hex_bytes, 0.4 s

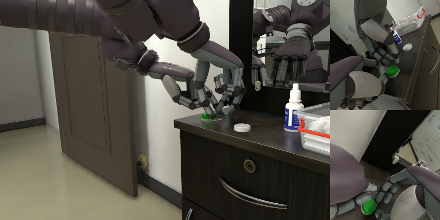R 103 140 625, 2 100 4, 93 -3 38, 17, tips 13 27 138, 26 54 140, 5 63 141, -9 33 65, -23 33 58. L 51 173 683, 28 96 -6, -95 29 15, 0, tips 35 -88 105, 30 -113 142, 5 -31 67, -9 -29 61, -21 -31 56. Camera 789, -1 21 98, 100 4 0

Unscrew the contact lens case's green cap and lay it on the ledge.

7DC7FE7978197E6A41ACD80C8027FE7D482E7F38117F77FD8008028278007F68237E78267EE800800801FFF8008008007F67D57F1800800800800800800800800800
